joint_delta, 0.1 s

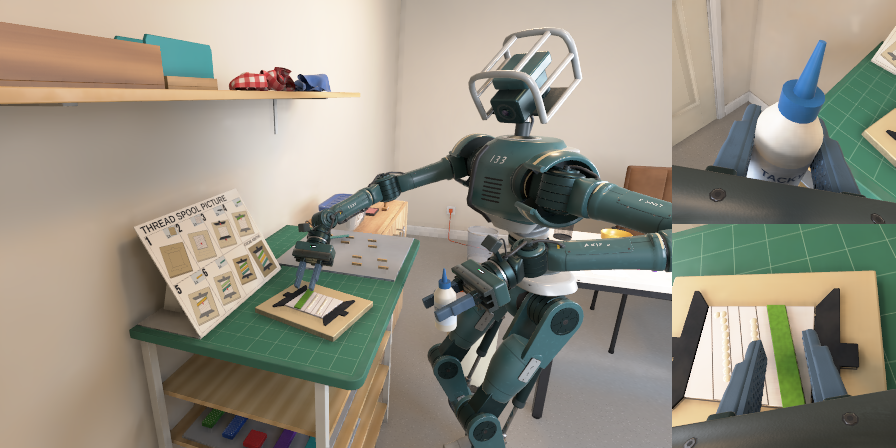R joints 72 8 -84 51 -78 38 -38, 641 76 59, 32 69 -65, 91 -42 1, 31. L joints 95 112 -116 139 4 -37 -100, 405 427 172, 91 14 -39, 15 -99 0, 38. Torso joints 424. Base. Camera 659 1065 550, -10 -95 -31, -99 11 0

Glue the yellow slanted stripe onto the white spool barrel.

R544568438617421455698500 L500500500500500500500490 B500500500
